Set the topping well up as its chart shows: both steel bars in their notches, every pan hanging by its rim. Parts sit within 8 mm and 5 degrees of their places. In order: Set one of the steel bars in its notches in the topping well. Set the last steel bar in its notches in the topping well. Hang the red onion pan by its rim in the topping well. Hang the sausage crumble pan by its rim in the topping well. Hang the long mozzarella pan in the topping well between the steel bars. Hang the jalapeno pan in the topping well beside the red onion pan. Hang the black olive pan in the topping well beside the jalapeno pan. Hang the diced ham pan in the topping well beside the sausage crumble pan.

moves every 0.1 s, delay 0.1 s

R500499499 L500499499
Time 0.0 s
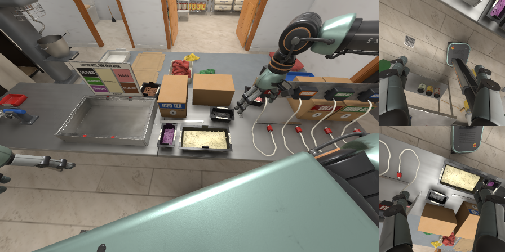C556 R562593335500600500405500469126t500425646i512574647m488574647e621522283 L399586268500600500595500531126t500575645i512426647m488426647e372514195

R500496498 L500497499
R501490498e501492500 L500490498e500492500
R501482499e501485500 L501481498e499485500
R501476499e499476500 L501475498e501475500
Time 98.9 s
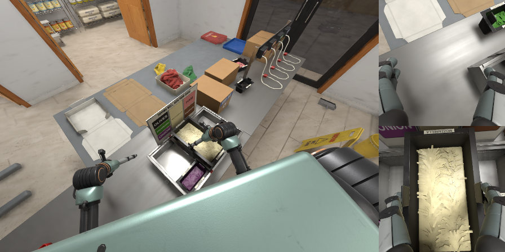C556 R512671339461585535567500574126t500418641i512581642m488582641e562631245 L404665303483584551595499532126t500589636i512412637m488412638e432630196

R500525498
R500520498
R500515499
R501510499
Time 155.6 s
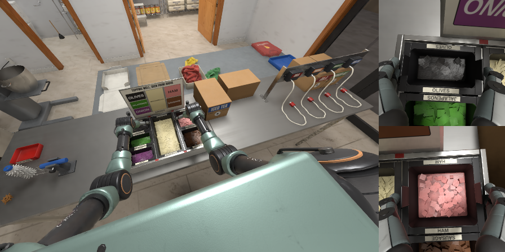C556 R494683391485587548595499530126t500411636i512586639m488587638e532621289 L407683370484585550595500531126t500587637i512415639m488413637e435617264

R500488499t500499500 L501488499
R500476499 L501476499t500501499
R501462498 L500461499t500502499i500498499m500501501
R501451498 L500451499i500497499m500500501
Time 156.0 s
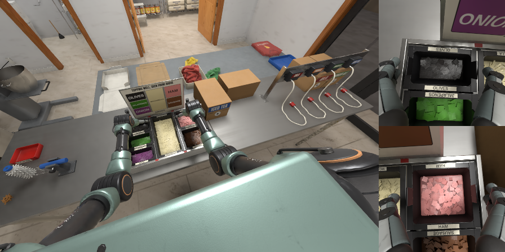C556 R494674391485586548595499530126t500410636i512588638m488588638e531622288 L407674370484585551595499531126t500588637i512416639m488413637e436618262

R500447499 L500447499i500496498m500499500
R500448499 L500448499t500501500
R500460499 L500460499
R500472500 L501472500
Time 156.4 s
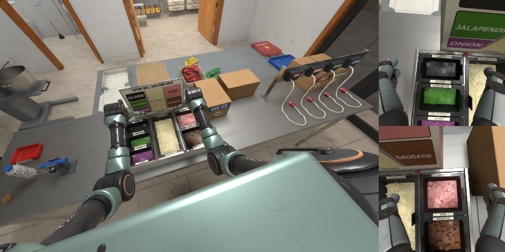C556 R494654391485586548595499530126t500410636i512588638m488588638e529621289 L407654370484585551595499531126t500590636i512412638m488412637e437617264

R500487499 L501486499
R500495499
hold
hold
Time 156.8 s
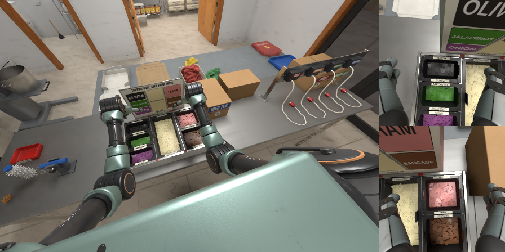C556 R494651391485587548595499530126t500410636i512588638m488588638e529620290 L407650370484585551595499531126t500590636i512412638m488412637e437617264

hold
hold
hold
hold
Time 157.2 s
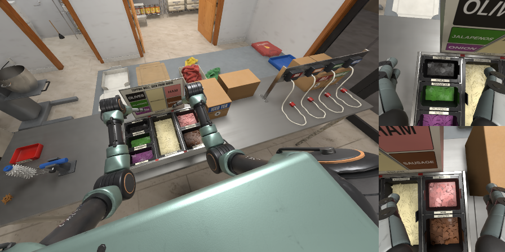C556 R494651391485587548595499530126t500410636i512588638m488588638e529620290 L407651370484585551595499531126t500590636i512412638m488412637e437617264

hold
hold
hold
hold
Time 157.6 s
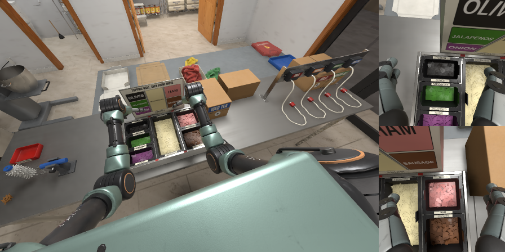C556 R494651391485587548595499530126t500410636i512588638m488588638e529620290 L407651370484585551595499531126t500590636i512412638m488412637e437617264

done
